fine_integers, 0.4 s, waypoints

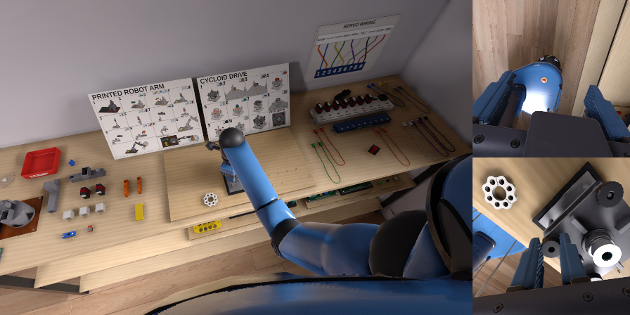R 510 -112 983, 0 0 -100, 82 -58 0, 24. L 103 548 1012, 0 1 -100, 100 -8 0, 94. Base. Head -15 57. Camera 98 -17 1758, 53 -14 -84, -26 -97 0
51018,-11159,98328,-27899,-14409,-12,2352,10251,54788,101212,-22997,-21330,-76,9400,0,0,0,-2586,9928

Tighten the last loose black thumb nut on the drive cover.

50973,-11238,98311,-30679,-6701,-14,3853,10280,54685,101223,-23071,-21251,-71,9400,-21,-64,-7,-2489,9928
